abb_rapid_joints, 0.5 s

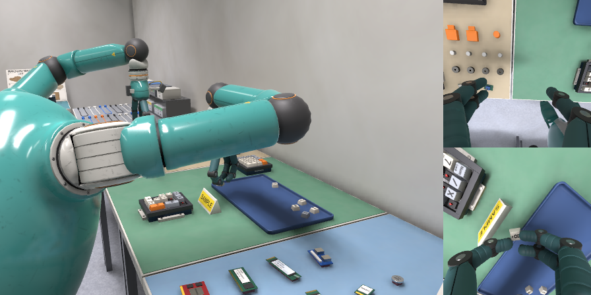R joints 114 65 -72 111 97 -91 59, 485 -140 54, 0 -1 -100, 97 22 0, 8, tips 0 -15 129, 12 11 131, -12 9 129. L joints 130 75 -73 108 -69 99 -49, 473 186 172, 1 0 -100, -41 -91 0, 97, tips 0 58 145, 12 -57 146, -12 -57 147. Torso joints 343. Base. Camera -238 -799 417, 71 65 -26, 67 -74 -3
T_ROB_R: MoveAbsJ [114.5,64.8,-71.7,110.5,96.9,-91.2,59.0], vmax, fine, tool0;
T_ROB_R: g_MoveTo 7.8;
T_ROB_R: Set_thumb [0.0,-15.0,129.3];
T_ROB_R: Set_index [11.5,11.1,131.2];
T_ROB_R: Set_middle [-11.5,8.7,129.3];
T_ROB_L: MoveAbsJ [129.5,74.8,-73.0,108.4,-68.8,98.7,-49.3], vmax, fine, tool0;
T_ROB_L: g_MoveTo 97.5;
T_ROB_L: Set_thumb [0.0,57.6,145.2];
T_ROB_L: Set_index [11.5,-57.4,146.3];
T_ROB_L: Set_middle [-11.5,-56.6,146.8];
Set_torso [342.6];
Set_base [0.0,0.0,0.0];

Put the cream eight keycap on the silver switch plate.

T_ROB_R: MoveAbsJ [119.4,58.4,-73.4,128.3,99.5,-88.4,121.0], vmax, fine, tool0;
T_ROB_R: g_MoveTo 0.0;
T_ROB_R: Set_thumb [0.0,-12.2,127.9];
T_ROB_R: Set_index [11.5,6.7,128.9];
T_ROB_R: Set_middle [-11.5,8.8,129.2];
T_ROB_L: MoveAbsJ [129.7,74.8,-72.9,108.4,-68.8,98.8,-49.3], vmax, fine, tool0;
T_ROB_L: g_MoveTo 97.8;
T_ROB_L: Set_thumb [0.0,58.4,146.0];
T_ROB_L: Set_index [11.5,-57.4,146.2];
T_ROB_L: Set_middle [-11.5,-57.4,147.0];
Set_torso [341.7];
Set_base [0.1,0.0,0.0];
